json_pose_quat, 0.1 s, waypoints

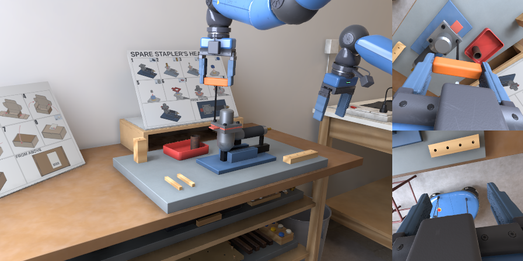R 489 -165 203, 20 -1 -98, -3 -100 0, 94. L 700 105 294, 1 0 -100, 83 56 1, 75. Base. Camera -100 740 419, 79 -56 -27, -57 -82 2
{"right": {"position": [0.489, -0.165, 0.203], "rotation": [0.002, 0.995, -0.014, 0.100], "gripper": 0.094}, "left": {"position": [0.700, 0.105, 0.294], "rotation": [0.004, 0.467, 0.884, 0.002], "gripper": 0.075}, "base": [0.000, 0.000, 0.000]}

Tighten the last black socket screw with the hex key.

{"right": {"position": [0.490, -0.165, 0.203], "rotation": [0.003, 0.995, -0.017, 0.099]}, "left": {"position": [0.700, 0.105, 0.290], "rotation": [0.003, 0.469, 0.883, 0.001], "gripper": 0.066}}
